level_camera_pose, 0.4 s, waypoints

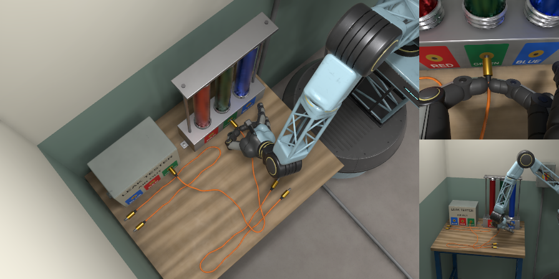R 100 1406 462, -41 69 59, 83 1 56, 0, tips 0 -14 158, 30 106 171, 0 9 160, -30 105 171. Base. Camera 1448, 0 96 29, 100 0 0
R525851366459569559583501556000t500500500i500500500m500500500r500500500 B500500500

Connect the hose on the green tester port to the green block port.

R524851367460570559583500556000t500523484i500492505m500467472r500494504
